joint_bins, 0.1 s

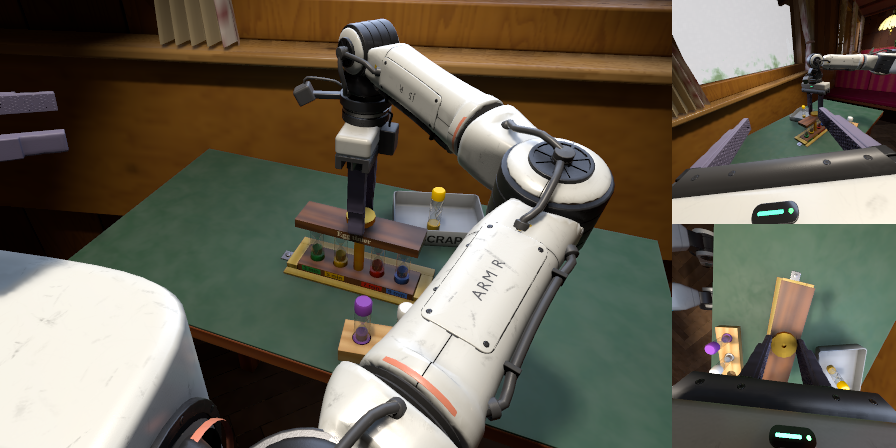R joints 101 31 -90 73 -82 98 -41, 552 -199 127, 0 0 -100, 99 -11 0, 45. L joints 22 38 23 139 -92 75 -1, 423 177 313, 65 -75 -13, -75 -66 2, 128. Torso joints 260. Base. Camera -40 -273 563, 78 15 -60, 19 -98 0

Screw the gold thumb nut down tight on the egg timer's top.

129 128 126 128 129 127 169 65 128 128 128 128 128 128 128 255 128 128 128 128
